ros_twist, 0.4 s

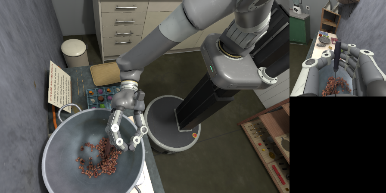R 569 395 436, 9 97 -23, 96 -3 27, 10, tips 0 -19 176, 30 15 177, 0 14 177, -30 13 177. Base. Camera 615 505 950, -21 -47 -86, -98 11 18

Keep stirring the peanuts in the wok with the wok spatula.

twist: {linear: {x: 0.057, y: -0.016, z: 0.012}, angular: {x: 0.18, y: -0.34, z: 0.03}}
gripper: {position: 0.000}
thumb: {thumb_x: 0.000, thumb_y: 0.000, thumb_z: 0.000}
index: {index_x: 0.000, index_y: 0.000, index_z: 0.000}
middle: {middle_x: 0.000, middle_y: 0.000, middle_z: 0.000}
ring: {ring_x: 0.000, ring_y: 0.000, ring_z: 0.000}
cmd_vel: {linear: {x: 0.000, y: 0.000}, angular: {z: 0.000}}
